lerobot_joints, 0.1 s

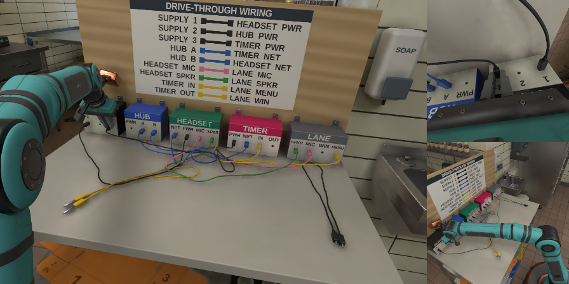R joints -4 19 79 -11 56 23, 944 22 58, 44 -13 -89, 27 96 -1, 12. Base. Camera -27 -227 490, 88 -14 -46, -12 -99 6
{"j1.pos": -3.7, "j2.pos": 18.7, "j3.pos": 79.0, "j4.pos": -11.1, "j5.pos": 56.4, "j6.pos": 23.4, "grip.pos": 11, "forward.pos": 0.0, "left.pos": 0.0, "turn_left.pos": 0.0}

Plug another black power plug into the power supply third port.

{"j1.pos": -3.6, "j2.pos": 19.5, "j3.pos": 78.0, "j4.pos": -11.1, "j5.pos": 56.1, "j6.pos": 23.2, "grip.pos": 0, "forward.pos": -0.1, "left.pos": 0.1, "turn_left.pos": 0.0}
